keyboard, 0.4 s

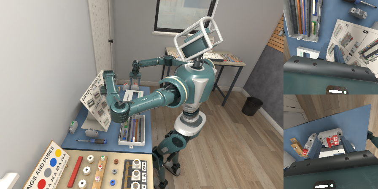R -16 781 1277, 1 100 0, 100 -1 -5, 63. L -170 651 800, 0 100 -1, -100 0 2, 22. Base. Camera 847, 4 58 81, 100 -6 0

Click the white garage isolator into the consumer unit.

R> f7 w1
